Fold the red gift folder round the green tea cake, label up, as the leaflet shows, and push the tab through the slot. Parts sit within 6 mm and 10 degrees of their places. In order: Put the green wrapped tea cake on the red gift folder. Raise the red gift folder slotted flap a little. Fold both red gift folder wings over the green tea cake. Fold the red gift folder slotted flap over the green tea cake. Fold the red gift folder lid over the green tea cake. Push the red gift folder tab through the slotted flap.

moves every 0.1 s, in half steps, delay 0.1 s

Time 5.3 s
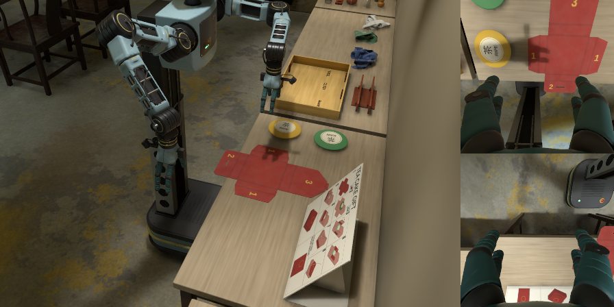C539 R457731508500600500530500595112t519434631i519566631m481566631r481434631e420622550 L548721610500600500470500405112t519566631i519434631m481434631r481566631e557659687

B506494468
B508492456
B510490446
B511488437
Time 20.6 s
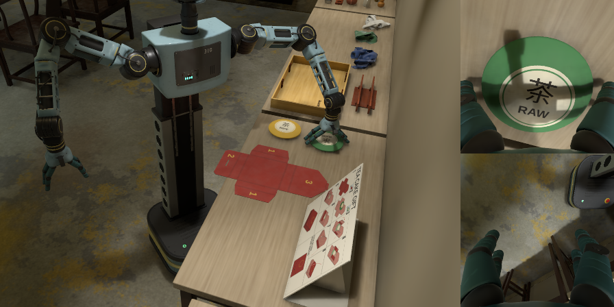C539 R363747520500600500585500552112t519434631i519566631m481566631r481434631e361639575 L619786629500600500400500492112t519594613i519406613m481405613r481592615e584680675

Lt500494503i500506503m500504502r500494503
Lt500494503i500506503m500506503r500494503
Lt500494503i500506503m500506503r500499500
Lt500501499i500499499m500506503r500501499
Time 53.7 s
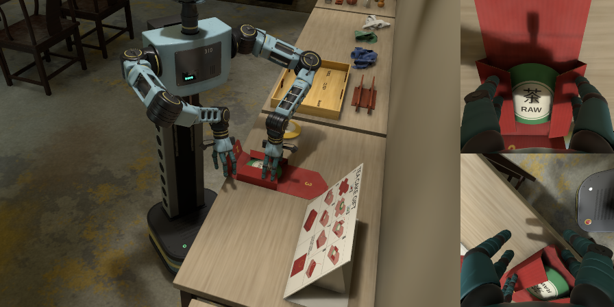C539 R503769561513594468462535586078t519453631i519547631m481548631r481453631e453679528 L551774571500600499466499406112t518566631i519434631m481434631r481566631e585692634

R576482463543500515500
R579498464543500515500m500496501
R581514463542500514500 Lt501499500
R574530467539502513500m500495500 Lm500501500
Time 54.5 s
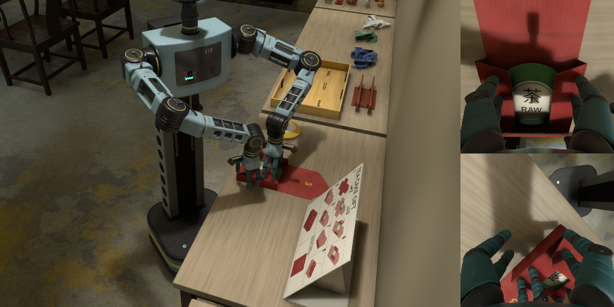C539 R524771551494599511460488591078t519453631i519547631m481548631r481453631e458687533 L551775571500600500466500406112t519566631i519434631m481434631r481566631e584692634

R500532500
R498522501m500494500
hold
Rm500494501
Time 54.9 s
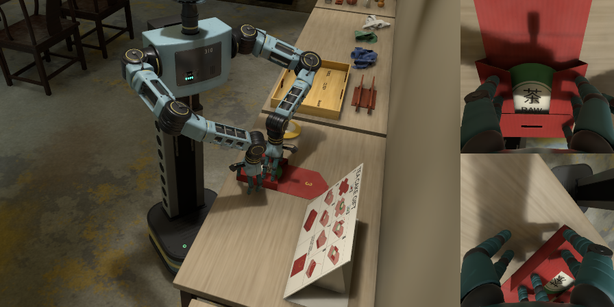C539 R526777551493598516460482590078t519453631i519547631m481548630r481453631e460691535 L551775571500600500466500406112t519565631i519434631m481434631r481566631e584692634

hold
R498508501497502499500 Lt500501500r500500499
Lm500500499r500500499
Rm500493502
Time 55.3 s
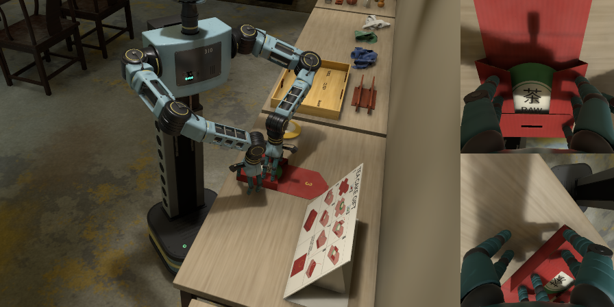C539 R526777551493598517460481590078t519453631i519547631m481548630r481453631e460692535 L551775571500600500466500406112t519566631i519434631m481434631r481566631e584692634

R498506501 Lr500500501
R497506502 L497500502r500500501
R493506504496500500500m500492502 L493500504 B502502499
R490506506 L489500505 B504503498
R485508507 L485500507500498500500 B506505498
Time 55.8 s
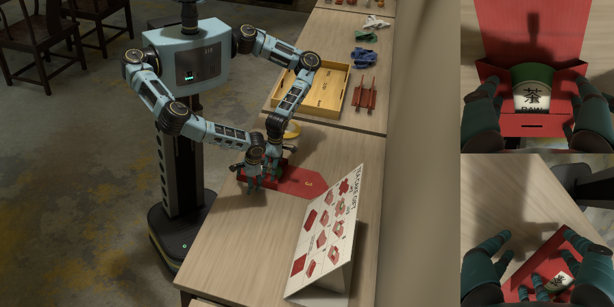C539 R525777551493598518460481590078t519453631i519547631m481548631r481453631e460692535 L551775571500600500466500406112t519566631i519434631m481434630r481566631e585692634

R482508509496498500500 L482500509m500500501 B507506498
R479508511 L478500514 B508507497
R475506516m500490501 L475502516500498500500 B510508496
R470506517m500489501 L471502518r500501500 B511510495
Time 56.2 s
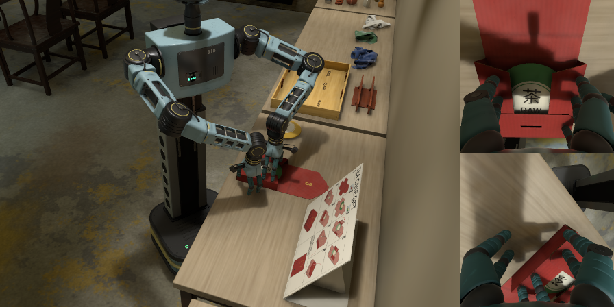C539 R526777551493598518460481590078t519453631i519547631m481550631r481453631e461692533 L551775570500600500466500406112t519566631i519434631m481434631r481566631e588693631

R469506518496500500500 L469502518 B512510495
R469506518496498500500m500488501 L468500520500498500500 B512510495
R469506518m500487501 L466500522500496500500 B512510495
R468506516m500486501 L465500520 B512510495
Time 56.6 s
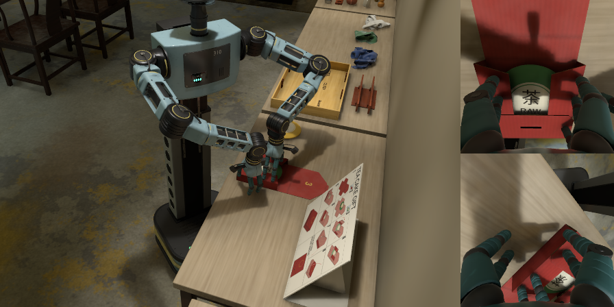C539 R526777550493598517460481590078t519453631i519547631m481550631r481453631e462691528 L552775570500600500465500406112t518566631i519434631m481433631r481567631e594693628

R468506516497500499500m500485501e482486487 L465502520 B512510495
R469506515m500484501e486488490 L467502519500498500500 B511509496
R471506514496500500500e487490491 L470502517m500501500r500499499 B509508496
R473506513496498500500m500483501 L474500514500498500500 B508507496
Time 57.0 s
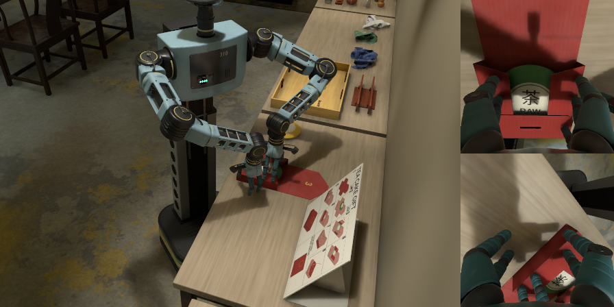C539 R526777550493598518460481590078t519453631i519547631m481551631r481453631e463689524 L552775570500600500466500406112t519566631i519434631m481433631r481567631e599695623

R476506511m500482501 L475500513 B507506497
R481506507 L480500510 B506505498
R484506505m500482501 L485500507
R489506502 Li500500501r500500501 B501501499
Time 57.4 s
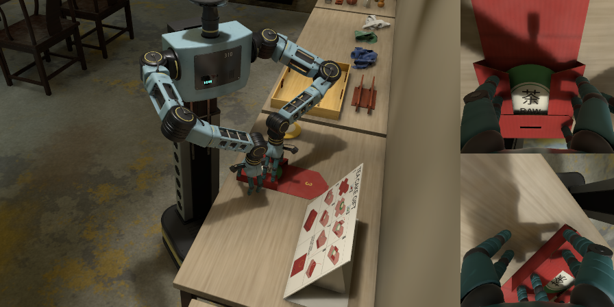C539 R526777551493598518460481590078t519453631i519547631m481549631r481453631e464688522 L551775570500600500466500406112t519567631i519434631m481434631r481566630e603696621

Rm500481501 L493500504t500499500m500502501
hold
hold
Rm500483500
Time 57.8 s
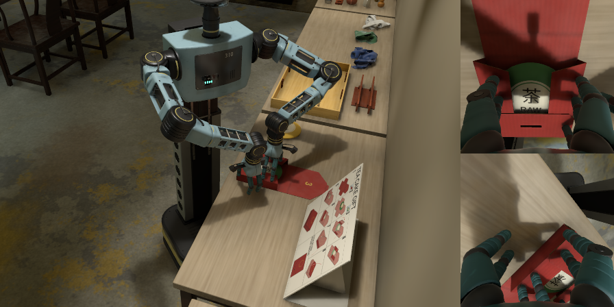C539 R526777551493598518461481590078t519453631i519547631m481547631r481453631e464688521 L551775571500600500465500406112t519566631i519434632m481434631r481566631e603696620

hold
Li500500499
Lm500501500
Lm500500499
Rm500484500 Lm500499500
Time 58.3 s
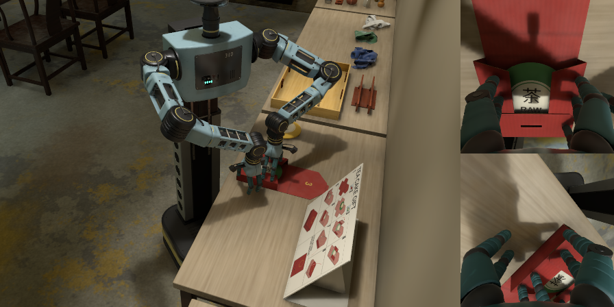C539 R526777551493598518461480590078t519453631i519547631m481547631r481453631e464688521 L551775571500600500465500406112t519566631i519434631m481435631r481566631e603696620

hold
hold
R500502500494500509500 L497478499
R502506499488500515500 L500458500500498500500t500494500i500507500m500506500r500494500
R503506501486498516500 L510450496503488501500t500488500i500513500m500512500r500488500
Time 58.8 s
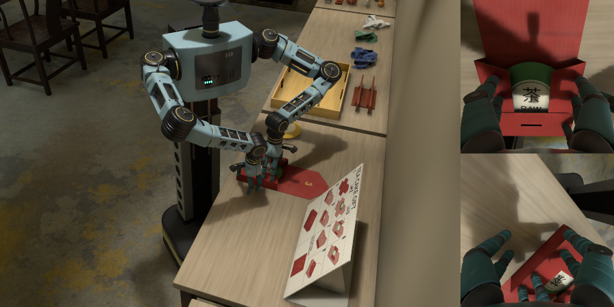C539 R526777551491598518461480590078t519453631i519547631m481546631r481453631e464688522 L551773570500600500466500406112t519566631i519434631m481434631r481566631e603696620

L523458495507476503500t500488500i500513500
Rm500485501 L538470490509466504500t500489500i500512500m500510500r500489500
R499510498 L549480488510458505500t500488500i500512500m500510500r500489500
L557486485510454505500t500488494i500512494m500510499r500489498
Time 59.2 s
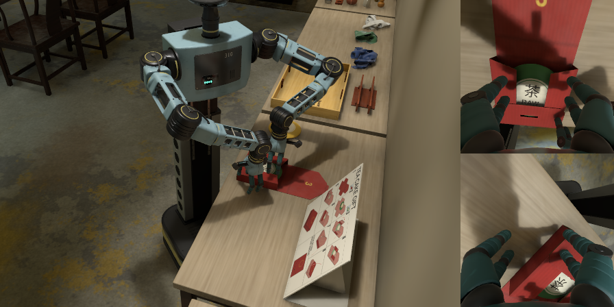C539 R526776551485598515461480590078t519453631i519547631m481546631r481453631e469688524 L554767570499600503478502403087t519551631i519448631m481446632r481553631e605693622

L560492486510452505500t500488489i500512489m500510496r500489494
Rm500485501 L562494486510452505500t500484482i500517482m500510489r500488487
L562496486512452504500t500486485i500515485m500515484r500484483
L562498486512452504500t500490490i500511489m500515484r500486485
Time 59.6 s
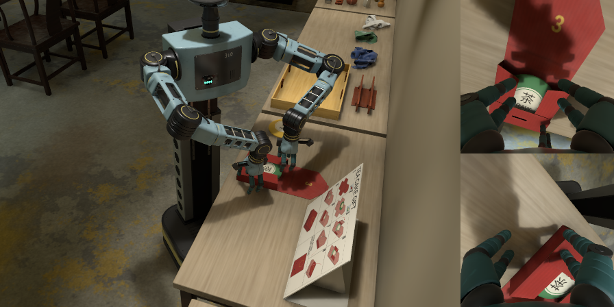C539 R526776551485598515461480590078t519453631i519547631m481546631r481453631e469688524 L564766567494600508504508400052t519533618i519465619m481459626r481539624e606691625

L561500485512452504500i500504495m500512487r500490489
Rm500486501 L562500486509452504500t500499498i500502497m500505494r500496495
L562500486509452504500m500503496r500498497
L562502486509452504500t500494497i500509496m500509497r500492497
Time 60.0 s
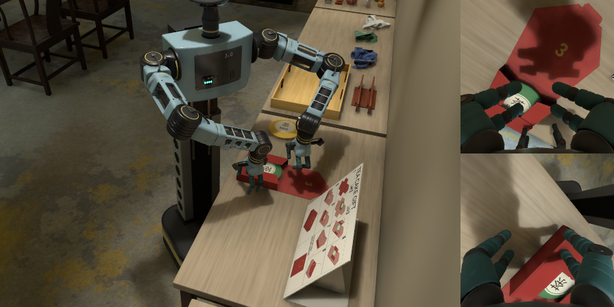C539 R526776551485598515461480590078t519453631i519547631m481547631r481453631e469688524 L574765565489599512529515405038t519527611i519473612m481472612r481527612e606690627

L561502485512452504500t500499500i500501499m500501499r500499499
L561504485512452504500t500501501
L561504485510452505500t500503501
Rm500486502 L561506487509454504500
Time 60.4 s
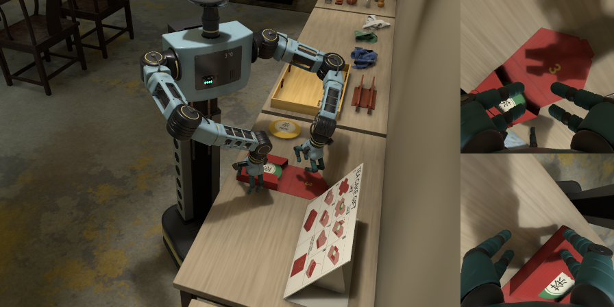C539 R526776551485598515461480590078t519453631i519547631m481547631r481453631e469688524 L584766563482597514552522418034t519525611i519475610m481475611r481525610e606690627

L561508487509454504500
L560512486511452502500
L558518487512452504500
Rm500486501 L549528488510452505500
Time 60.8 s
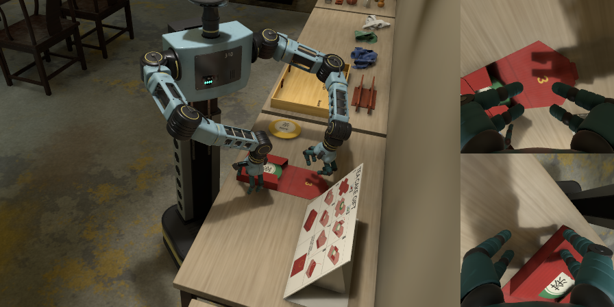C539 R526776551485598515461480590078t519453631i519547631m481547631r481453631e469688523 L593767561476596515571528435036t519526611i519474610m481474611r481526610e606691625

L543540489509452504500
L532550491509456504500
L526554493508460502500
L520558494506474501500
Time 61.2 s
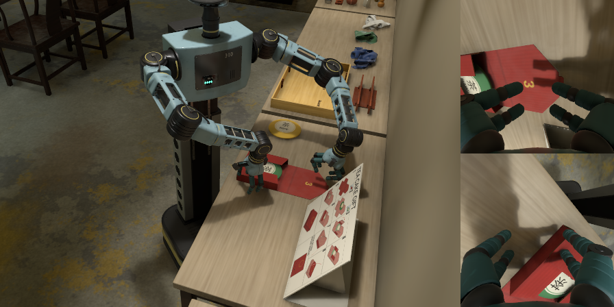C539 R526776551485598515461480590078t519453631i519547631m481547631r481453631e469688523 L600774559469594514584533457036t519526611i519474610m481474611r481526610e604694622

L517558494
L511548495
L508536497
hold
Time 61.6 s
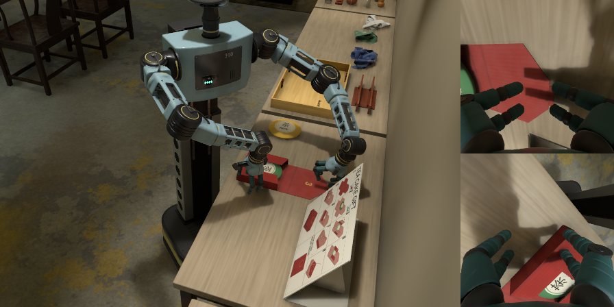C539 R526776551485598515461480590078t519453631i519547631m481547631r481453631e469688523 L603782558468594513587535465036t519526611i519474610m481474611r481526610e601698617

hold
Rm500487500
hold
hold
L488480503500498500500
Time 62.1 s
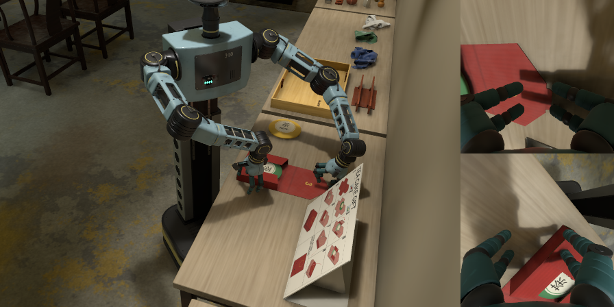C539 R526776551485598515461480590078t519453631i519547631m481547631r481453631e469688524 L604784558468594512587534465036t519526611i519474610m481474611r481526610e600699616

L474460507
L446446516e528468539
L419444526
L396450534
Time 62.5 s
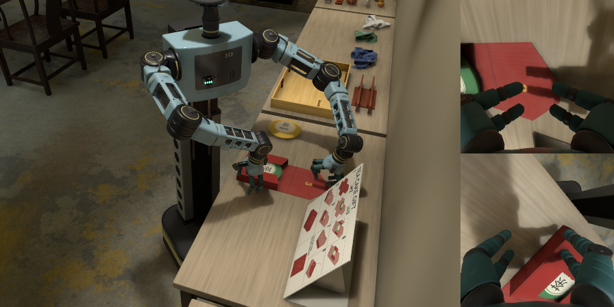C539 R526776551485598515461480590078t519453631i519547631m481547631r481453631e469688524 L599779559469594512588534466036t519526611i519474610m481474611r481526610e602697620

L384460538
L380470539
Rm500487502 L376480539501500502500
L376488539
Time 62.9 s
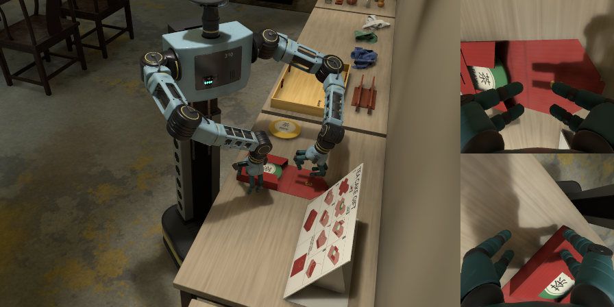C539 R526776551485598515461480590078t519453631i519547631m481547631r481453631e469688523 L583773564469594512588533466036t519526611i519474610m481474611r481526610e606693628

L373494539
L374502540501498502500
L374510540
L378522540
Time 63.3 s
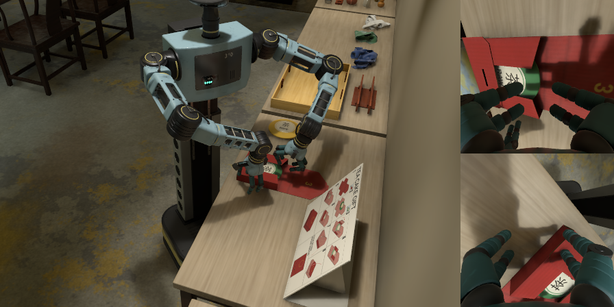C539 R526776551485598515461480590078t519453631i519547631m481547631r481453631e469688523 L561772570469594512588533466036t519526611i519474610m481474611r481526610e606694630

L387532534
L415538526
L445536518
L476526515
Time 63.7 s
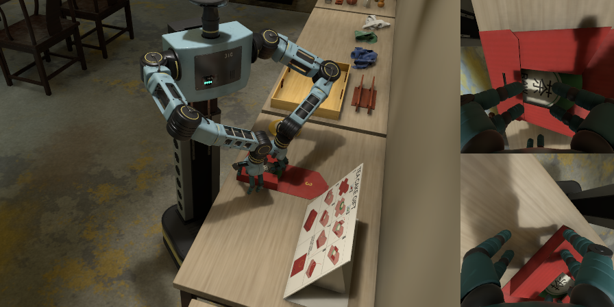C539 R526776551485598515461480590078t519453631i519547631m481547631r481453631e469688523 L545777575469594512588534467036t519526611i519474610m481474611r481526610e604699627

L493514514
L502506518
L504500517
L503500512
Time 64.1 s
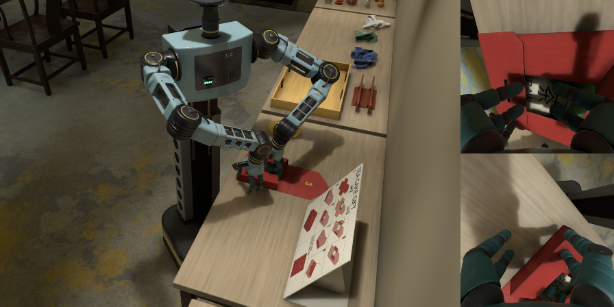C539 R526776551485598515461480590078t519453631i519547631m481547631r481453631e469688523 L543779578468594512588534467036t519526611i519474610m481474611r481526610e603700628

Rm500487501
L499500498
L497500492
L494500487
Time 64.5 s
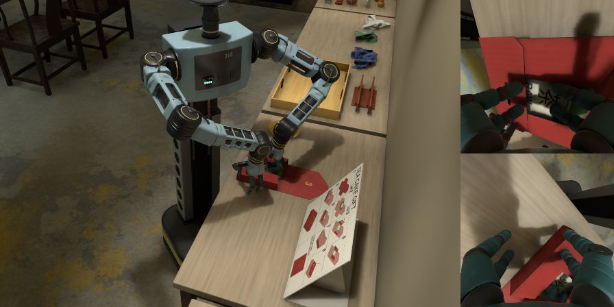C539 R526776551485598515461480590078t519453631i519547631m481547631r481453631e469688523 L543779578468594512588534467036t519526610i519474610m481474611r481526610e603700629

L494500483
L493500481
L493498481
L494498483
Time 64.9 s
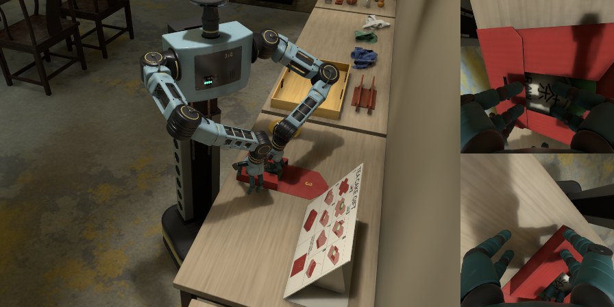C539 R526776551485598515461480590078t519453631i519547631m481547631r481453631e469688523 L543779576468594512588534467036t519526610i519474610m481474611r481526610e603701627

L492498484
L494500487
hold
L497500495
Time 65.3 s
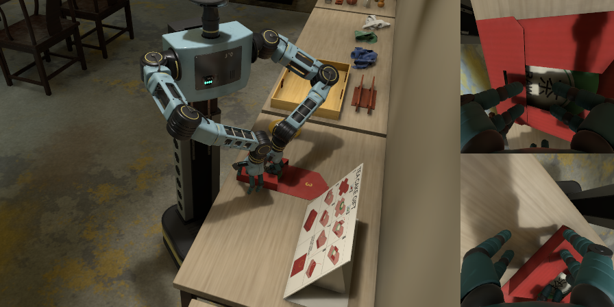C539 R526776551485598515461480590078t519453631i519547631m481546631r481453631e469688523 L542779574468594512588534467036t519526610i519474610m481474611r481526610e602701624

Lr500501501
hold
Rm500488501
hold
R498508501
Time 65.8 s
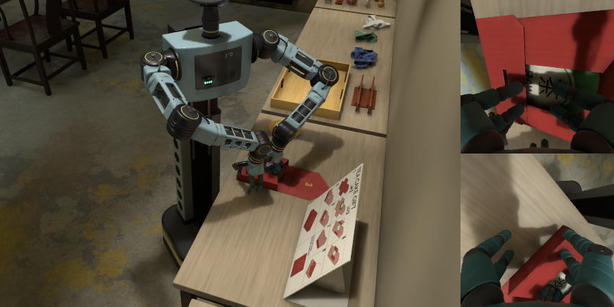C539 R526776551485598515461480590078t519453631i519547631m481546631r481453631e469688523 L542779574468594512588534467036t519526610i519474610m481474611r481527611e602701624

R497506499m500489501
R496504500
R496502500 L498498497
hold
L495498496
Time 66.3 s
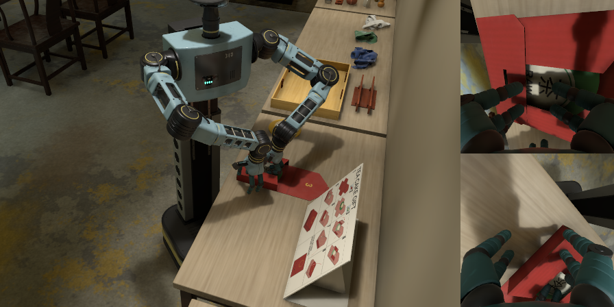C539 R526776551485598514461481590078t519453631i519547631m481545631r481453631e469688523 L542779573468594512588534467036t519526610i519474610m481474611r481527611e602701624

Rm500491501 L496500498
Lr500500499
L499500506
Rm500492500 L501500513
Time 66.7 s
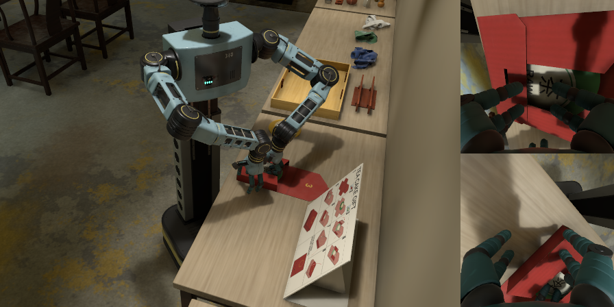C539 R526776551485598514461481590078t519453631i519547631m481545632r481453631e469688523 L542779573468594512588534467036t519526610i519474610m481474611r481527611e602702624

Rm500493500 L505500518
L507500522
L508500523
Rm500494501 L507500522
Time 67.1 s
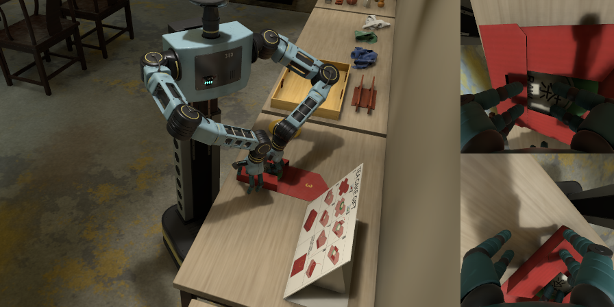C539 R526776551485598514461481590078t519453631i519547631m481545631r481453631e469688523 L543779575468594512588534467036t519526610i519474610m481474611r481526610e602701626

L506500520
L504500517
Rm500495501
hold
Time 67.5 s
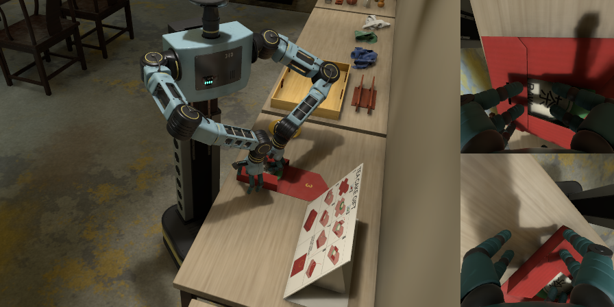C539 R526776551485598514461481590078t519453631i519547631m481546631r481453631e469688523 L544779578468594512588534467036t519526610i519474610m481474611r481526610e603700629

hold
hold
Rm500495500
Rm500496500
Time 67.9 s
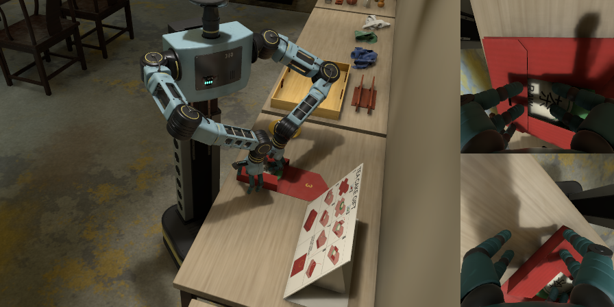C539 R526776551485598514462482590078t519453631i519547631m481546631r481453631e469688523 L544779579468594512588534467036t519526610i519474610m481474611r481526610e603700629

Lt500501501
hold
R497504502497502499500
R496506500497504499500m500497501
R496510500497506499500
R496510500497506499500
R497512502m500497501 L501498502e502492496
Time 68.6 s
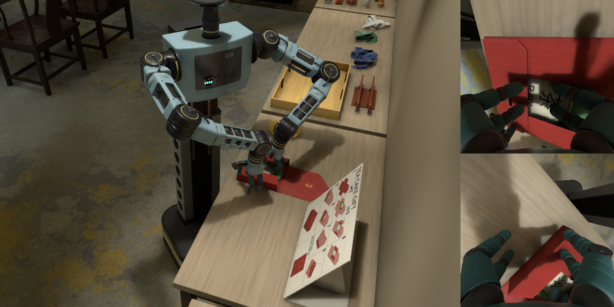C539 R526776551486598514463481591078t519453631i519547631m481546631r481453631e468688523 L544779579468594512588534467037t519527611i519474610m481474611r481526610e603700629

L510484496t500499500
L524468489
L554458477t500499499
L587454466
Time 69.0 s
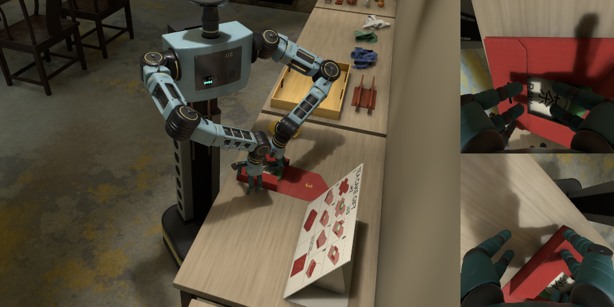C539 R526776551486598515464481591078t519453631i519547631m481547631r481453631e468688523 L545777578468594512588534467036t519526611i519474610m481474611r481526610e604698629

Rm500496502 L611460455500502500500
L624468452
L629478449
R498510504 L630484448500502500500
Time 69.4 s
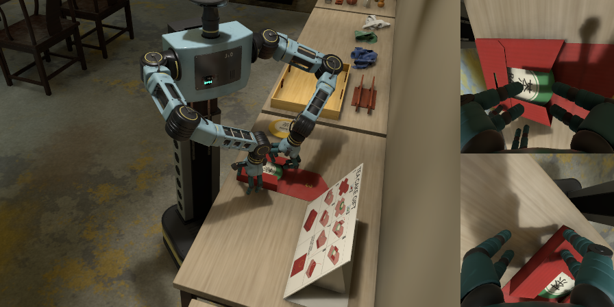C539 R526776551486598516464480591078t519453631i519547631m481547631r481453631e468688523 L558772573468594512588534467036t519526610i519474610m481474611r481526610e606693631

L631494449
L631500449
L631512452499502498500
L626524452
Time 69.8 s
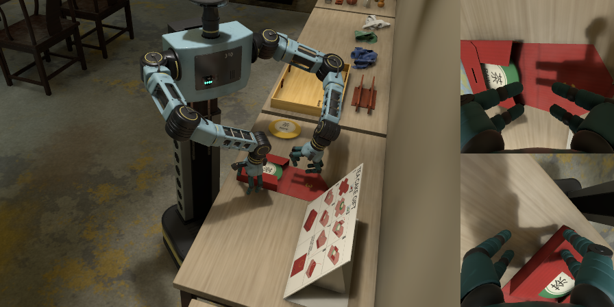C539 R526776550486598516464480591078t519453631i519547631m481548631r481453631e468688523 L582770564468594513587535466036t519526610i519474610m481474611r481526610e606692628

L612552459
Rm500495501 L590574466
L560576478
L531564489500502496500
